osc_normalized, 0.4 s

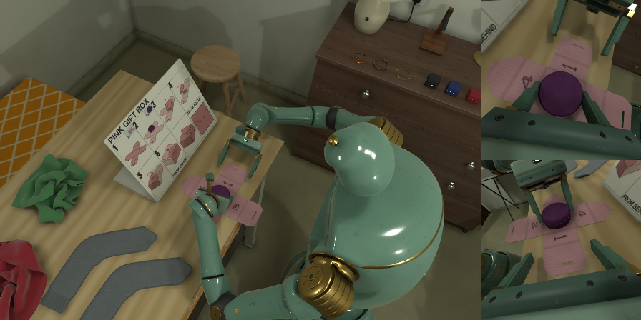R 498 -125 31, 3 82 -57, 100 -4 -1, 110. L 502 0 23, 9 -64 -76, -99 -14 0, 77. Base. Camera 194 560 1226, 21 -51 -84, -90 -44 4

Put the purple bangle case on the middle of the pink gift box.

[0.000, 0.000, 0.000, 0.000, 0.000, 0.000, -1.00, -0.002, -0.001, -0.004, 0.000, 0.000, 0.000, -0.99, 0.000, 0.000, 0.000]
